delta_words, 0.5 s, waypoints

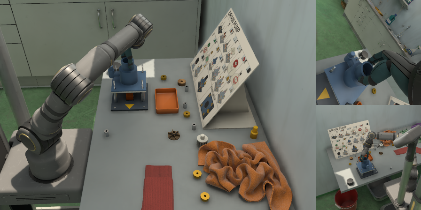R -121 655 1051, -3 100 0, -40 -1 91, 41, tips 13 13 104, 17 66 106, 4 67 105. Base. Camera 809, -1 63 77, 100 1 0

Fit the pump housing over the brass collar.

R left 1 up 18 near 4 tipaway 0 open 7t500496500i500504500m500504500 B500500500
